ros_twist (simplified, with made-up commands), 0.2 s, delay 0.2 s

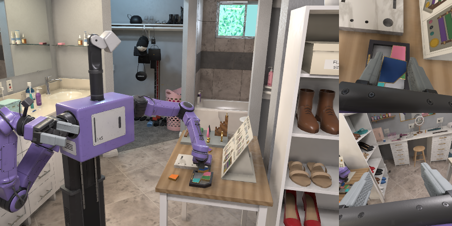R 351 -352 481, 82 55 -19, 55 -83 -2, 94. L 403 422 90, -24 65 -72, 94 34 0, 50. Base. Camera 1124 -834 809, -59 76 -28, 79 61 1

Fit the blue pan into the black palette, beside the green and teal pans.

right_twist: {linear: {x: 0.000, y: 0.000, z: 0.000}, angular: {x: 0.00, y: 0.00, z: 0.00}}
right_gripper: {position: 0.094}
left_twist: {linear: {x: 0.005, y: -0.005, z: -0.010}, angular: {x: 0.00, y: 0.00, z: 0.00}}
left_gripper: {position: 0.043}
cmd_vel: {linear: {x: 0.000, y: 0.000}, angular: {z: 0.00}}
